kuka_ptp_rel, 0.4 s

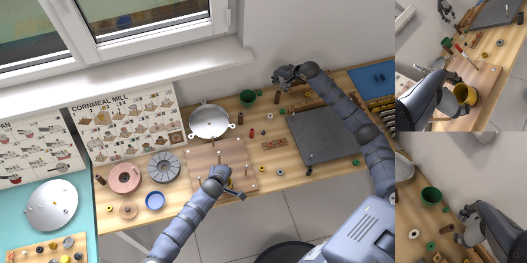R joints 58 37 -31 68 43 -75 10, 705 -363 123, 0 0 -100, 100 -1 0, 36, tips 15 21 124, 24 72 126, 6 72 125, -10 40 66, -22 39 60. L joints 87 43 -102 111 67 -43 26, 508 73 69, 0 0 -100, -64 77 0, 48, tips 15 -15 124, 24 -79 125, 6 -78 125, -10 -42 56, -22 -42 51. Torso joints 629. Base. Camera 134 310 1307, 44 -19 -88, -55 -83 -9

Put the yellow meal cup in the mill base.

R: GRIP(35.9)
L: PTP_REL {A1 -1.06, A2 -0.44, A3 -0.26, A4 -0.94, A5 -0.27, A6 0.67, A7 -0.31}
L: GRIP(33.7)
